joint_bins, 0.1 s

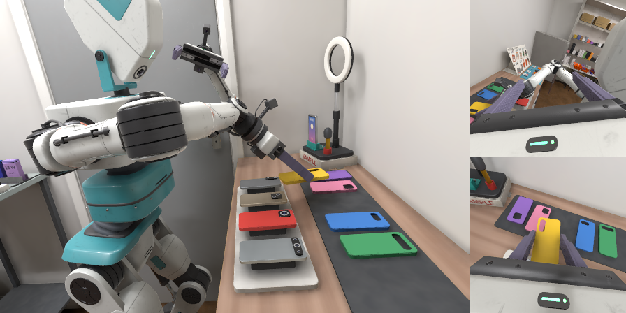R joints 101 24 -98 107 -125 68 75, 570 0 93, 67 21 -72, 30 -95 0, 64. L joints 70 21 -3 133 -85 88 49, 308 25 406, 23 -96 -18, -86 -29 43, 128. Torso joints 311. Camera 521 -683 368, -19 93 -30, 98 17 -10

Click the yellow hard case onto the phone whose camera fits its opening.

129 121 130 140 125 144 147 106 128 128 128 128 128 128 128 255 128
